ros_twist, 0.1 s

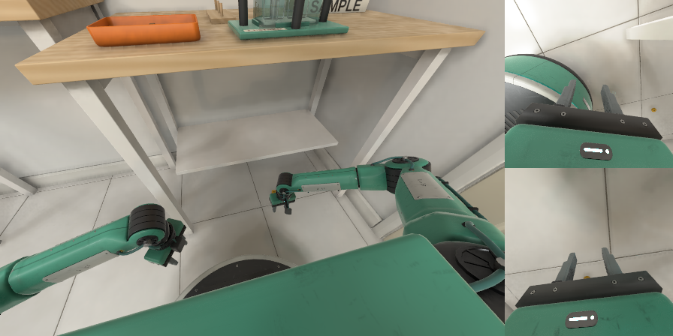R 491 -249 120, -1 0 -100, -2 100 0, 50. L 335 173 305, -2 -1 -100, 89 -45 -1, 50. Base. Camera 129 -19 886, 64 -16 -75, -24 -97 0

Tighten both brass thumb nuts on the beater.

right_twist: {linear: {x: 0.153, y: -0.045, z: -0.107}, angular: {x: 0.00, y: 0.00, z: 0.00}}
right_gripper: {position: 0.050}
left_twist: {linear: {x: 0.000, y: 0.000, z: 0.000}, angular: {x: 0.00, y: 0.00, z: 0.00}}
left_gripper: {position: 0.050}
cmd_vel: {linear: {x: 0.000, y: 0.000}, angular: {z: 0.00}}
